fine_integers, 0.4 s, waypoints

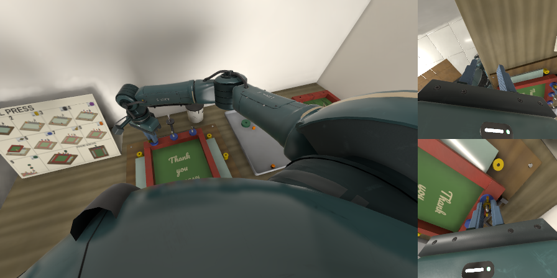R 522 -17 896, 0 -1 -100, 83 56 0, 17. L 318 351 1037, -1 0 -100, 71 -71 -1, 45. Base. Head -31 53. Camera 92 -38 1365, 52 -31 -80, -51 -86 0
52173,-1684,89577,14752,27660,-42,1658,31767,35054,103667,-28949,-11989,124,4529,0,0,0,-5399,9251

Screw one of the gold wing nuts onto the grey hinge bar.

52088,-1785,89166,25139,18732,-25,50,31819,35062,103643,-28948,-11988,134,4529,-2,-5,-1,-5392,9249
